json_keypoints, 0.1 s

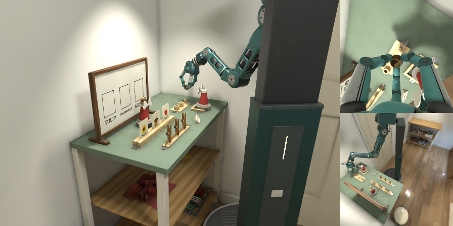R 518 312 120, 14 24 -96, -46 -84 -28, 25, tips 0 -19 152, 17 10 152, -19 11 152. Base. Camera -1028 458 548, 93 -2 -36, -3 -100 -1
{"arm": {"points": [501.5, 282.9, 234.8, 528.3, 330.7, 125.8, 507.8, 293.1, 113.4], "thumb": [0.0, -19.3, 152.2], "index": [17.4, 10.1, 152.1], "middle": [-19.3, 11.2, 151.8]}, "base": [0.0, 0.0, 0.000]}

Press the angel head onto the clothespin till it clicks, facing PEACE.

{"arm": {"points": [479.5, 258.9, 270.8, 502.6, 300.3, 159.6, 488.7, 274.9, 151.3], "thumb": [0.0, -6.3, 146.1], "index": [1.4, 1.1, 143.1], "middle": [-3.3, 2.2, 143.8]}}
